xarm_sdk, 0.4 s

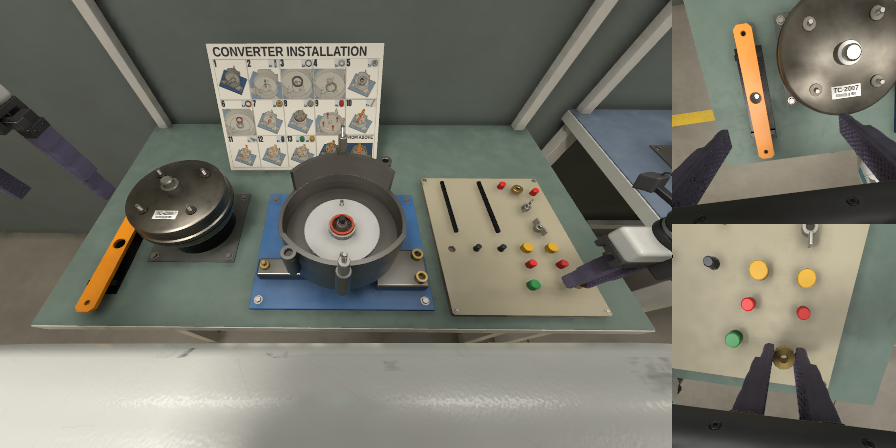R 309 -479 44, 0 0 -100, 0 -100 0, 24. L 399 435 214, 0 0 -100, -1 -100 0, 128. Base. Head 0 57. Camera 139 0 514, 54 0 -84, 0 -100 0
right.set_servo_cartesian([309.0, -479.0, 43.6, -179.8, -0.1, 0.1])
right.set_gripper_position(163)
left.set_servo_cartesian([398.9, 435.4, 213.5, 179.8, 0.0, -0.5])
left.set_gripper_position(850)
base.move(0.0, 0.0, 0.0)
head.move(-0.1, 57.3)

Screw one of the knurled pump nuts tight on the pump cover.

right.set_servo_cartesian([336.1, -406.5, 92.5, -180.0, -0.2, 7.5])
right.set_gripper_position(98)
left.set_servo_cartesian([398.9, 435.3, 213.4, 179.8, 0.0, -0.5])
base.move(0.2, 0.0, 0.0)
head.move(0.0, 57.3)
